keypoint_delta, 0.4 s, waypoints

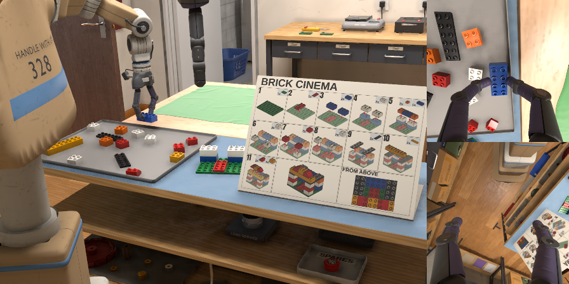R -33 184 825, 0 100 0, -6 0 100, 126, tips 0 -74 146, 0 74 147. L -251 527 1678, 0 100 0, 54 0 84, 25, tips 0 23 145, 0 -19 145. Base. Camera 594, -2 36 93, 100 5 0

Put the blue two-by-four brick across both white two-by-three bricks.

R501500500 L596489390488500488511499509t500471486i500540476 B500500500
